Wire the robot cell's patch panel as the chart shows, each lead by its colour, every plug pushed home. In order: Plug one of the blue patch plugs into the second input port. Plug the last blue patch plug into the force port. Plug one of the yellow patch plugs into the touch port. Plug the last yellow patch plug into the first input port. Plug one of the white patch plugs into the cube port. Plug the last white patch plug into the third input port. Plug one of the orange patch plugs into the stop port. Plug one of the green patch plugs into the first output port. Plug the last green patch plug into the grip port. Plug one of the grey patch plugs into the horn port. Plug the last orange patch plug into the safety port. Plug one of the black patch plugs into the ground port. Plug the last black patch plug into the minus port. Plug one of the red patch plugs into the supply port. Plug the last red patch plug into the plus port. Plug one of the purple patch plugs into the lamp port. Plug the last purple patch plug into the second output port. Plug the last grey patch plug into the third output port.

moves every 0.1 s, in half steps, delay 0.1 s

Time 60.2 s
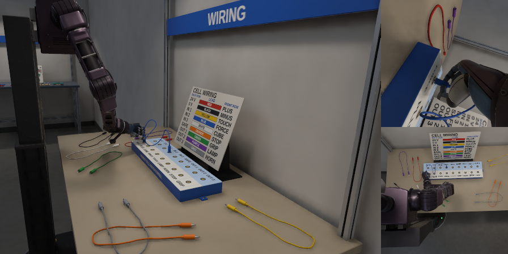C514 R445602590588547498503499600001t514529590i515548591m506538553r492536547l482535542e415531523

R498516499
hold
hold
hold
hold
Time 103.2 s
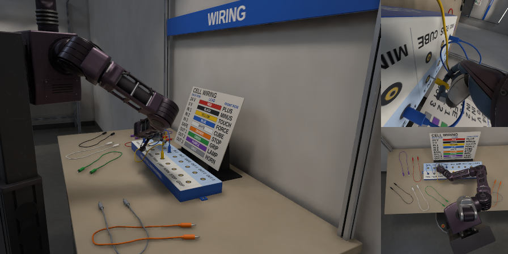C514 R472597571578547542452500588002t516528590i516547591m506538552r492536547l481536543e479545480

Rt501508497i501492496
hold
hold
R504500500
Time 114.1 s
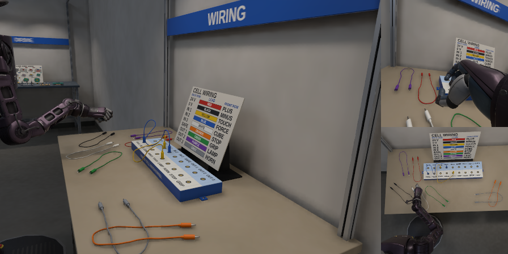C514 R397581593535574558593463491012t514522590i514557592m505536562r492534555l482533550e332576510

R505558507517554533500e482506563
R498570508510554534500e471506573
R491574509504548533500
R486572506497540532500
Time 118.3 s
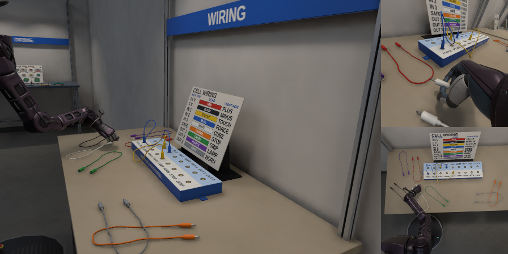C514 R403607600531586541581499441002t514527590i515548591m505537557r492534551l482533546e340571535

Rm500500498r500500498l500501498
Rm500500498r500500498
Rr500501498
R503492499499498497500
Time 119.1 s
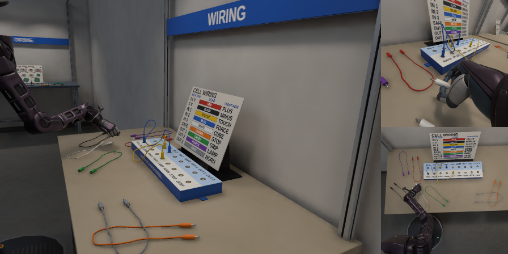C514 R406598598534584543586491449002t515527590i515548591m505537553r492535548l482534544e344571528

R541428476486460473500t501511495i502490494e544486437
R544436475481460475500i502489493e536486444
R542448474477460475500t501507497i500493496r500501499
R543458472471462477500
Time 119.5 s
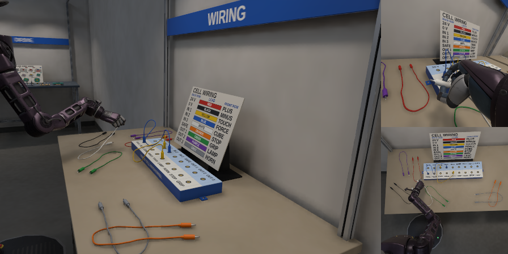C514 R415585593536582543593472474002t514528589i518547591m505538552r491535547l482535543e352568517

R543472472467466477500
R544482470463468480500
R542490469461470479500
R538492468460472478500
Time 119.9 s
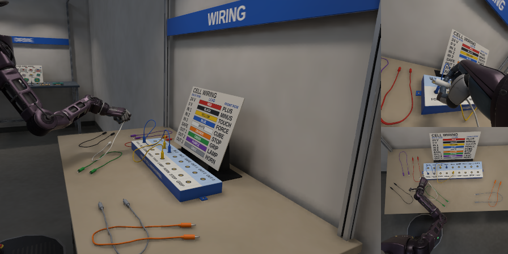C514 R423580587540586533590457503003t514527590i515547591m505538552r491536547l482535543e361562508

R537492465458474477500
R536490462458476477500e536458460
R538492459458476477500e535456457
R539492457459476475500
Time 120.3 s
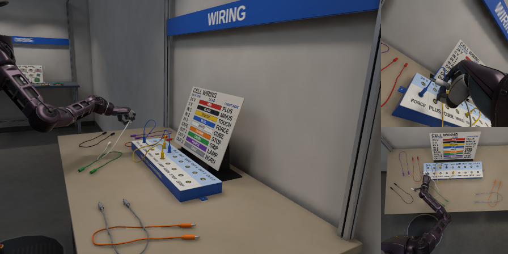C514 R431579580549586517580448531003t514527590i515547591m505538552r491536547l482535543e367554500

R541492453459476475500
R544492451461476476500
R549494446460476478500
R554494444461474479500
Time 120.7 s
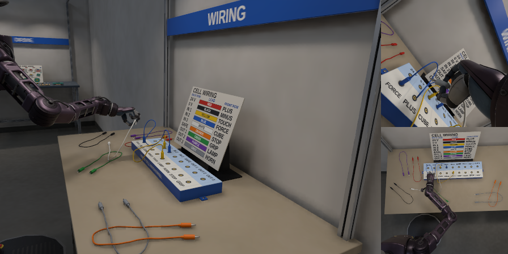C514 R440577570561580503564449557003t514527590i515547591m505538552r491536547l482535543e371547493

R555500447461474479500
R555506451461476481500
R553516461456478481500
R548526470453480481500
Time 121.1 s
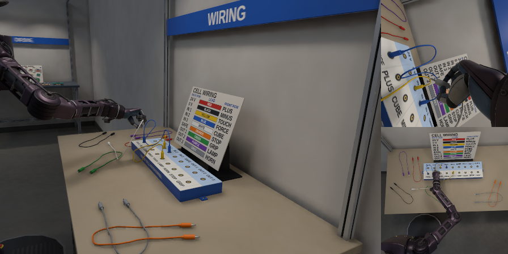C514 R451578560571570494547459578003t515527590i515547591m505538552r491536547l482535543e375540489

R537538487453482481500t502509496i502492495
R529548501452486483500t501511495i502490494
R521552512456490485500t502513494i503488493e515504550
R513552520460492487500t502514493i502487492e513508555
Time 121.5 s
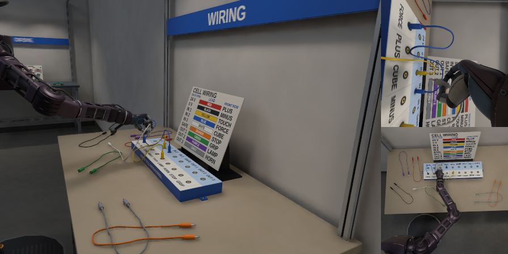C514 R459585557580558483534481592003t515528589i517547591m505538552r491536547l482535543e378540495

R507546521465494489500t503516492i502485490
R501538521473496491500t502517491
R498520513
Rt502514493i503487492
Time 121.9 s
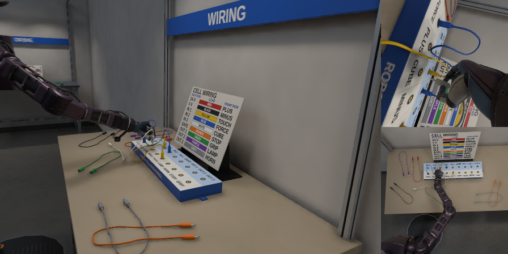C514 R461593561584547475529499596002t515528589i516547591m505538552r491536547l482535543e378542504

R497500501499500502500t501509496i502491495
Rt501506497i501493496
hold
Rt501507497
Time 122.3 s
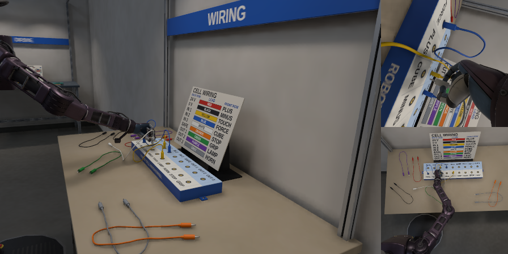C514 R461594561584547474529500596003t515527590i516547591m505538552r491536547l482535543e378542504

hold
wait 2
R495506502
R494514504
R493520505
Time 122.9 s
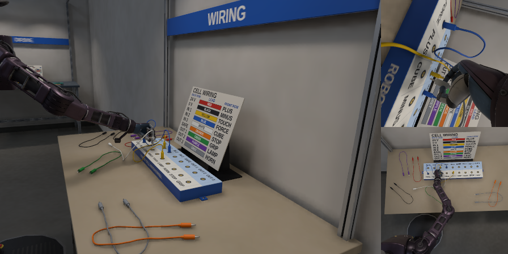C514 R461595561584547474529500596003t515527590i515547591m505538552r491536547l482535543e378543505

R494518504
R495514502
R497508501
R497506501
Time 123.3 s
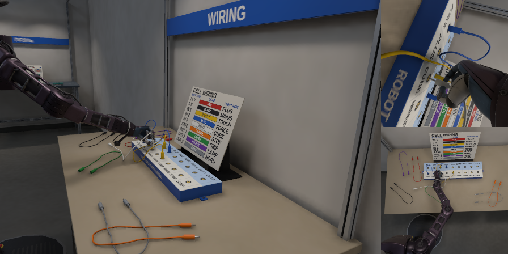C514 R460598561584547474529500596003t515527590i515547591m505538552r491536547l482535543e377545507

R497504501
R497504501
R497504501
hold
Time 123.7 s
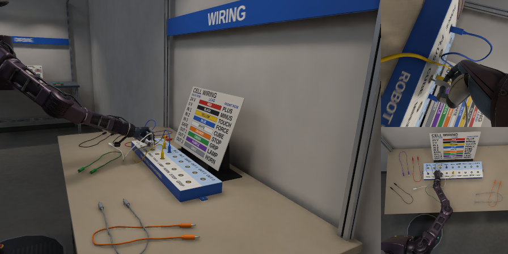C514 R460599561584547474529500596003t515527590i515547591m505538552r491536547l482535543e377546507

hold
hold
hold
hold
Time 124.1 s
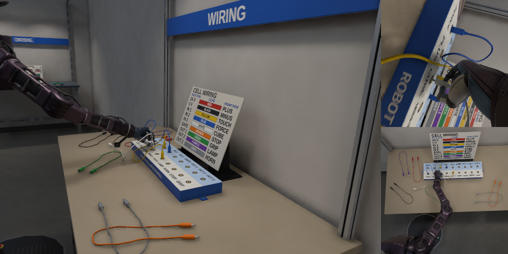C514 R460599561584547474529500596003t515527590i515547591m505538552r491536547l482535543e377546507

R498502499
R498506499t501509497
R498510499t501511495i502491494
R497514501t501512494i502489493
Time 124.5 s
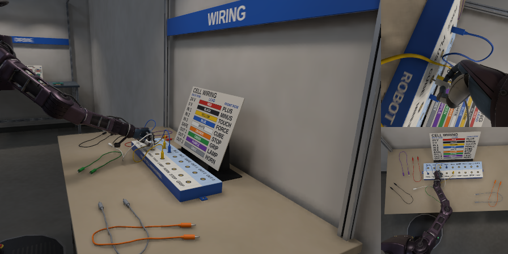C514 R460600561584547474529500596003t514527590i515548591m505538552r491536547l482535543e376546508

R497516501t502514493i503487492
R497518501t502515492i503485491
R496520498t503516491i502484489
R498522499
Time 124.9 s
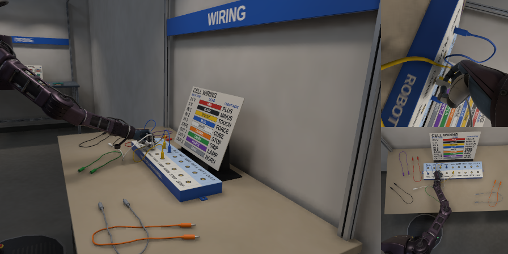C514 R460602561584547474529499596002t513528589i516548591m505538552r491536547l482535543e375548510

R498518499t504516492
R496514500i503484489
hold
hold
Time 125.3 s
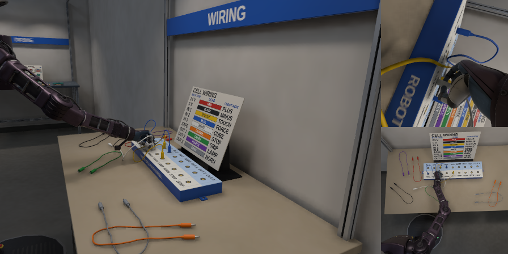C514 R460603561584547474530499596002t513529589i516548591m505538552r491536547l482535543e375548510

hold
R496502500
R496494500
R496490500
